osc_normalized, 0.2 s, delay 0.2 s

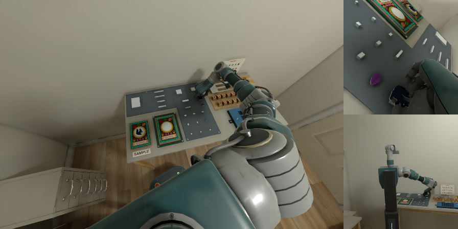R 461 -443 19, 0 3 -100, 9 100 3, 21, tips 16 21 107, 17 70 108, 6 44 68, -10 41 61, -21 40 55. Base. Head -28 60. Camera 112 -37 667, 43 -23 -87, -46 -89 0

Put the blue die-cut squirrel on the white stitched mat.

[-0.078, 0.275, 0.008, -0.005, 0.000, -0.045, 0.63, 0.000, 0.000, 0.000, 0.000, 0.000, 0.000, 0.000, 0.000, 0.000, 0.000, 0.000, 0.000, 0.000, 0.000, 0.000, 0.000, 0.000, 0.000, 0.000, 0.000]
